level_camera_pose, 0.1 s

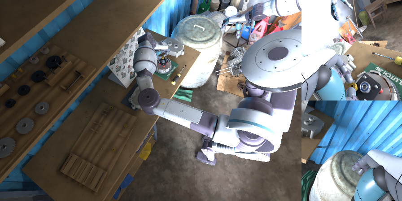R 561 1033 1072, 1 100 0, -68 0 73, 119, tips 21 -14 152, 30 130 154, 6 130 155. L 32 1084 893, 0 100 2, -84 1 -54, 3, tips 24 -41 133, 27 -75 136, 9 -55 80. Base. Camera 1185, -5 90 43, 100 5 0
R640758518501600500432500573119t500500500i500500500m500500500 L508771473500600502416501446003t500500500i500500500m500500500 B500500500

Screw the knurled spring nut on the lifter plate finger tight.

L508772473500600500401500489000t500493496i502509496
